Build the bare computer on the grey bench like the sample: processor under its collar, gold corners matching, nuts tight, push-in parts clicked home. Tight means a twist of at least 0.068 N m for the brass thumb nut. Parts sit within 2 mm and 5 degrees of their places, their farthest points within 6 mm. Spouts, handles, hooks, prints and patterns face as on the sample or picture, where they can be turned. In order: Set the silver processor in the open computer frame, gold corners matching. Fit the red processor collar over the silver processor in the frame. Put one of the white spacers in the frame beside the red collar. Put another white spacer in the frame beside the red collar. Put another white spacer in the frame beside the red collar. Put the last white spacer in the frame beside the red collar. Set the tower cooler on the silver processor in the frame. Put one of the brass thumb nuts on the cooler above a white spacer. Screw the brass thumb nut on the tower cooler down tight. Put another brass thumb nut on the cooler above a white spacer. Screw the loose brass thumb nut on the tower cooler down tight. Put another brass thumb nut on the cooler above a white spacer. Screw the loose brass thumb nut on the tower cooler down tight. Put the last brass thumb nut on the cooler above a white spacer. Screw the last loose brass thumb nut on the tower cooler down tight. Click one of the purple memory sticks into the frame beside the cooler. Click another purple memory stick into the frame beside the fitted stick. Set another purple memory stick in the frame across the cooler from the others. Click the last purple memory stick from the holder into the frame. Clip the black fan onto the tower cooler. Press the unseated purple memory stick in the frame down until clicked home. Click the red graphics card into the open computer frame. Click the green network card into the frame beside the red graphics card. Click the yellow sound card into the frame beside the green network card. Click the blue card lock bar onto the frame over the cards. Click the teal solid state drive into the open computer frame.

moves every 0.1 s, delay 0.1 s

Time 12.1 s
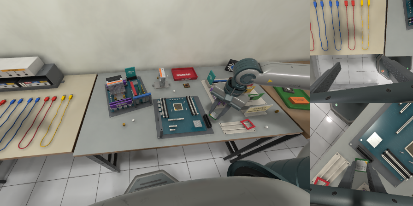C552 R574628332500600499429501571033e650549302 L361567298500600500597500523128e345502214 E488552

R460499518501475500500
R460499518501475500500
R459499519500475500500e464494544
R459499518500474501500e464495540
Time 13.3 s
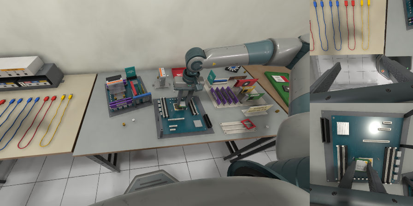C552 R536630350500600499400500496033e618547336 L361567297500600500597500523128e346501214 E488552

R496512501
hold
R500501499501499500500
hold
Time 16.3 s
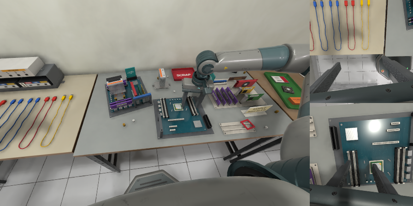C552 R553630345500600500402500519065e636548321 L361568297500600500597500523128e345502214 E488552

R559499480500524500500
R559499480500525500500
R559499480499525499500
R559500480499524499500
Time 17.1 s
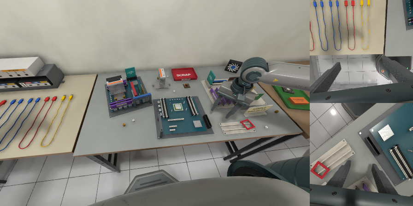C552 R591630333500600500426500567065e660552281 L361568298500600500597500523128e345502214 E488552

R559499480500525499500e515508437
R559500481500525499500e511509439
R559502481500525499500e508510442
R552509483500523499500
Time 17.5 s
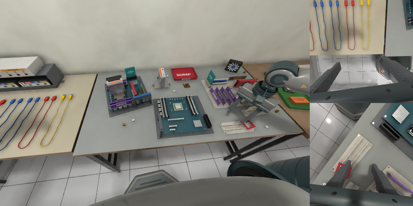C552 R610629328500600500447500585065e664553260 L361567298500600500597500523128e345501214 E488552

R540519486500520500500
R526521490500514500500
R515515494500508499500
R506507497
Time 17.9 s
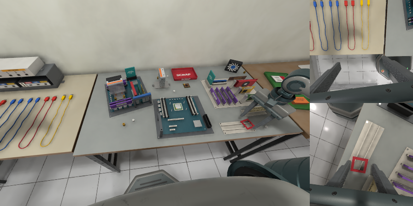C552 R622634324499600500466500594065e665555251 L361567298500600500597500523128e345502215 E488552

hold
hold
hold
R500504499
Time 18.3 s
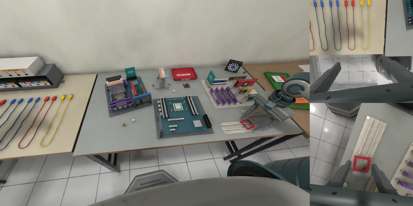C552 R623636323500600500468500595065e665555251 L361567298500600500597500523128e345501215 E488552

R499507499
R499508499
R499506499
R500503499
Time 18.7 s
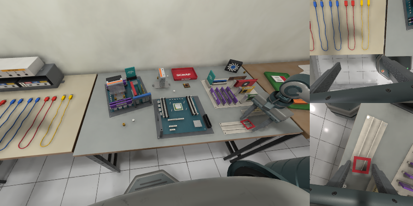C552 R623638323500600500467500595065e665555251 L361567298500600500597500523128e345502215 E488552

hold
hold
R500499499500500500476
hold
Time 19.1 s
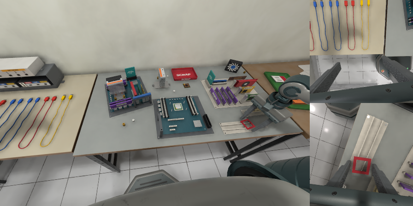C552 R623638323500600500467500595052e665555252 L361567298500600500597500523128e345502215 E488552

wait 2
R499497499
R496487501500501500500
R490475503500502500500
R474471508500503500500
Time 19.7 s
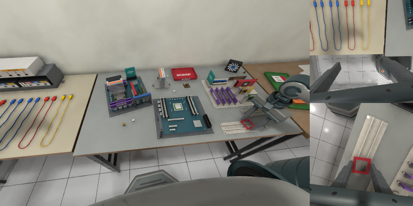C552 R622636323500600500468501595052e665555252 L361567298500600500597500523128e345502215 E488552

R457473513500504500500
R443482517500504500500
R437490519500504500500
R434496520500504501500
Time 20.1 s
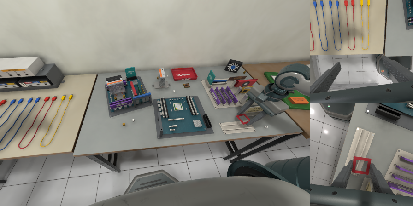C552 R609629328501600500472501596052e663553267 L361567298500600500597500523128e345501215 E488552

R433498519500505501500
R433499520501505501500e475491574 Le500500501
R433499520501505501500
R433499520501504501500
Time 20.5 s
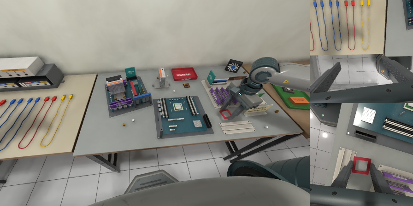C552 R588628334501600500477500597052e656550291 L361567298500600500597500523128e345502214 E488552

R433499520500504501500
R433499520500504501500
R433499520500505501500e449494567
R434499520500505500500e447494563
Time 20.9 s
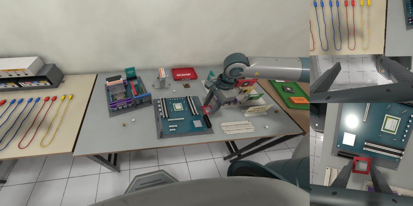C552 R566628341500600500482500598052e642548314 L361567298500600500597500523128e345502214 E488552

R434499520500505500500e444493559
R434500520501504501500e443496553
R437503518501504501500e443499547
R452514514501503501500
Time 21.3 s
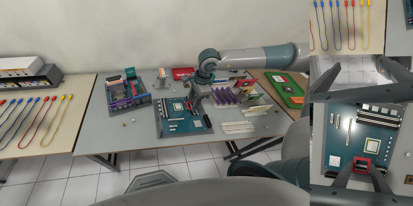C552 R545628348501600499487501599052e624546332 L361567297500600500597500523128e346502214 E488552

R469522509
R485521504500502501500
hold
hold
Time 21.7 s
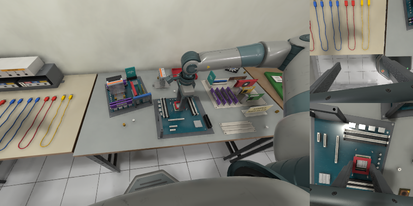C552 R535634351500600500490500599052e616550337 L361568297500600500597500523128e346502214 E488552

hold
hold
R501502499
R501504499
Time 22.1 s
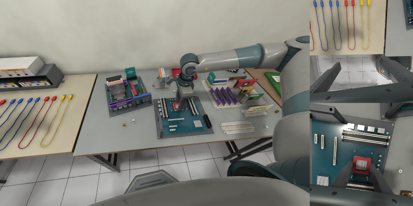C552 R534635351500600500490500600052e616550337 L361568297500600500597500523128e346502214 E488552

R501506499
R501505500
R501504500
R500503500501499500500
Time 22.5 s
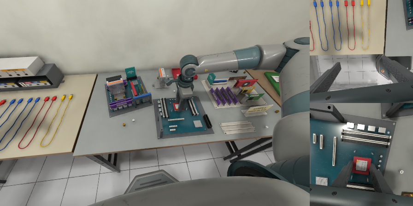C552 R534637351500600499490501600052e616551337 L361567297500600500597500523128e345502214 E488552

R500502499
hold
R501501499500500500500
hold
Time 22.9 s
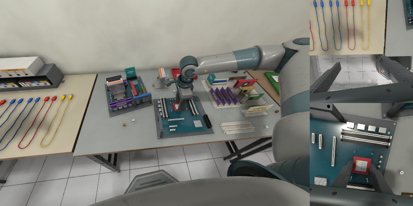C552 R534637351500600500490500599052e616551338 L361568297500600500597500523128e346502214 E488552

hold
R501500499500500500510
R501500499500500500507
hold
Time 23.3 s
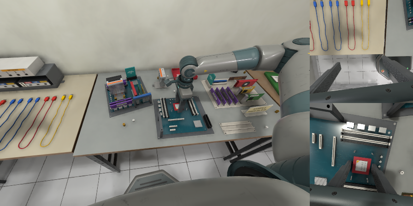C552 R534638351500600500490500599059e616551338 L361568297500600500597500523128e346502214 E488552

hold
R501497499
R501487500
R500476503
R499474519
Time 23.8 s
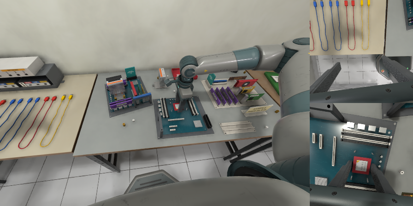C552 R534636351500600500490500599059e616550337 L361567297500600500597500523128e345502214 E488552

R498479537500500500466e492487505
R497488552e485490509
R496494560
R497500562
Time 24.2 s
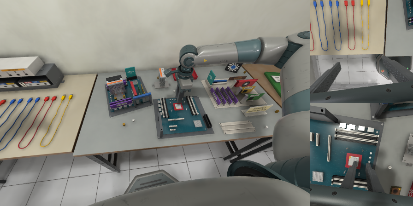C552 R534629363500600499490501599025e613546340 L361567297500600500597500523128e346502214 E488552

R497505560
R498515547
R499521532
R500519517
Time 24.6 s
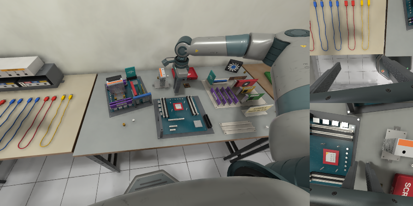C552 R532632381500600499490501599025e606549343 L361567297500600500597500523128e346502214 E488552

hold
R501504502
hold
hold
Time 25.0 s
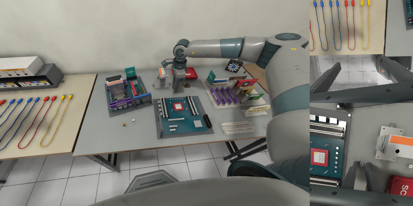C552 R532636384500600499490501599025e605550344 L361567297500600500597500523128e346502214 E488552

hold
R501505500
R501509500
R501511500
R501509500
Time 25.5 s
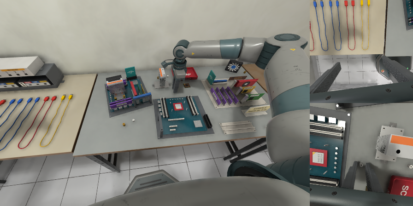C552 R532638384500600500490500599025e605552344 L361567297500600500597500523128e346502214 E488552

R501507499
hold
R501502499
hold
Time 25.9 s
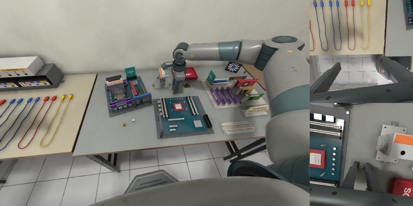C552 R532640384500600500490500599025e604553344 L361567297500600500597500523128e346502214 E488552

R501500499501500500475
hold
hold
hold
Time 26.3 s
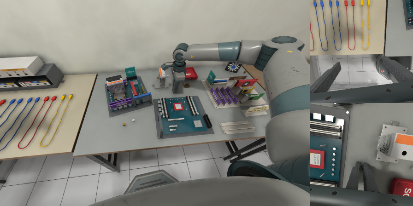C552 R532640384500600500490500599010e605553344 L361567297500600500597500523128e346502214 E488552

R501497499
R502487496
R505476491
R511471477
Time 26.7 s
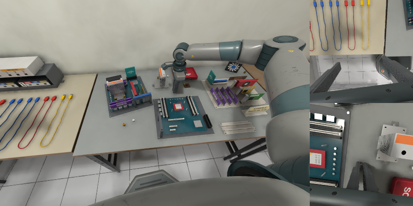C552 R533637383500600501490499599010e606551343 L361567297500600500597500523128e346502213 E488552

R518474462e527483485
R524482450
R526490445
R525496448
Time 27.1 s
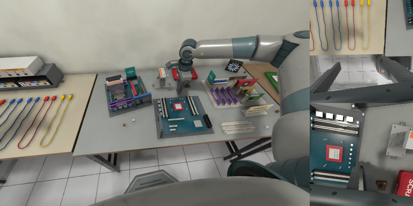C552 R539630370500600502490499599010e616547337 L361567297500600500597500523128e346502214 E488552

R521499456
R514499471
R507499484
R503499493499501500500
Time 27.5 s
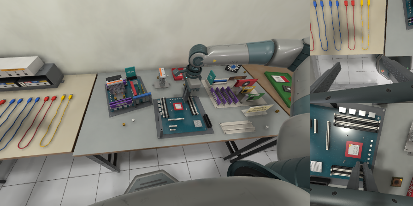C552 R544630359500600501490499599010e623547332 L361567297500600500597500523128e345501214 E488552

hold
hold
hold
hold
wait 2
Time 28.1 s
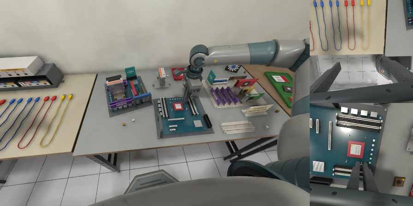C552 R544630359500600500490500600010e623547332 L361567297500600500597500523128e346501214 E488552

R501500500
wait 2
R501502499
R500504499
R500506499
R500505499
R500504499
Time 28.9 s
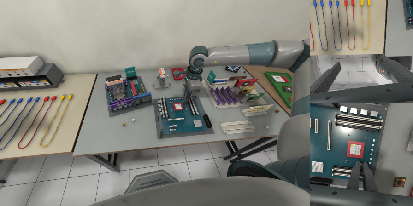C552 R544632359500600500490500600010e623548332 L361567297500600500597500523128e346501214 E488552

R501503499
R501503499
R501503499
hold
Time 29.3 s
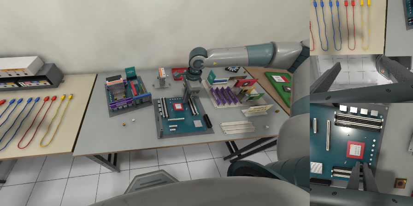C552 R544633359500600500490500600010e623549332 L361567297500600500597500523128e346501214 E488552

hold
hold
hold
R500504499
R500509499
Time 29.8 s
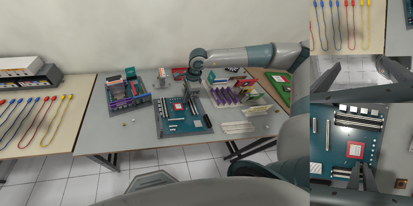C552 R544634359500600500490500600010e623549332 L361567297500600500597500523128e346501214 E488552

R501510499
R501509499
R501506499
R501504499500500500510
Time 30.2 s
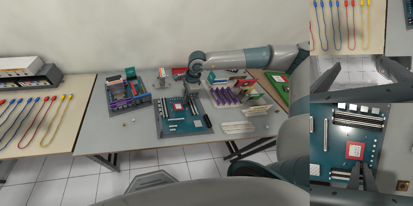C552 R544637358500600500490500600010e623551333 L361567297500600500597500523128e346501214 E488552

R501501499500499500507
hold
hold
R500499500
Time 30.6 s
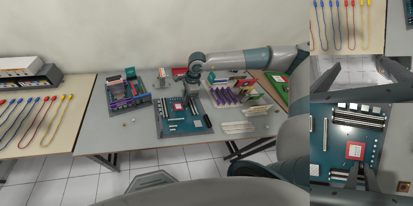C552 R544637359500600500490500599017e623551333 L361567297500600500597500523128e346501214 E488552

hold
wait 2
R501486499
R498473498e500485500
R483468492e491482507
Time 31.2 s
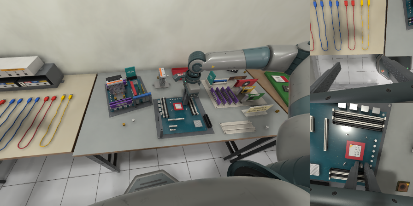C552 R544634359500600500490500599017e623549332 L361567297500600500597500523128e346501214 E488552

R466473485500500500507e476485517
R450484478e461491526
R441492476e450496531
R437497473e443498532
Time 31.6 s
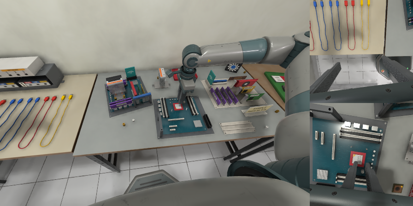C552 R531628353500600500490500599024e613546339 L361567297500600500597500523128e346502214 E488552

R436499473e441500530
R436499472e439501527
R437499472e436502524 Le502500501
R437498473e435501521
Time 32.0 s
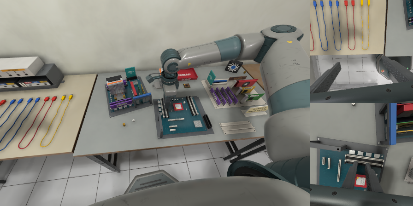C552 R510627345501600500490500599024e593545348 L361567297500600500597500523128e346501214 E488552

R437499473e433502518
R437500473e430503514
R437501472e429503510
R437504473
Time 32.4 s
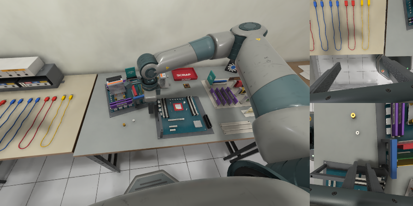C552 R490628336501600500490500599024e571546354 L361567297500600500597500523128e346501214 E488552

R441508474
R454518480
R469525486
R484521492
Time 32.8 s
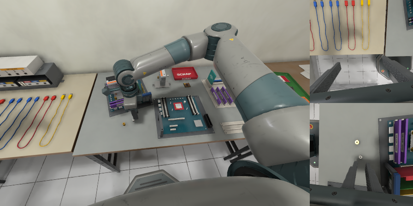C552 R474631330501600500490500599024e553549354 L361566297500600500597500523128e347500214 E488552

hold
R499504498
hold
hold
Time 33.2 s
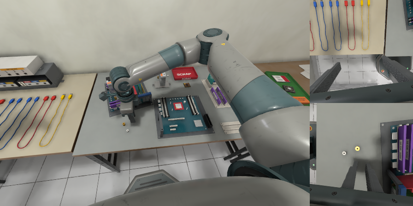C552 R471635329501600500490500599024e550551354 L361566297500600500597500523128e347500214 E488552

hold
R501483501 L501499499
R503467503
R506449508
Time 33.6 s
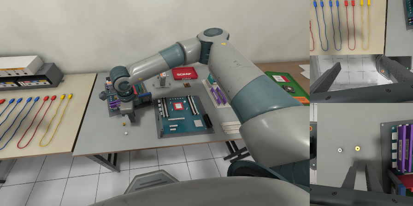C552 R472631329500600500490500599024e551549354 L361566297500600500597500523128e347501214 E488552

R510441514
R516442525
R521449536
R527463547
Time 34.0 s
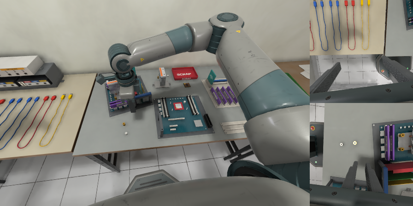C552 R476613336500600500490500599024e558538354 L361566297500600500597500523128e347501214 E488552

R532476554
R534487558
R536494560e533501497
R536498561e532501496
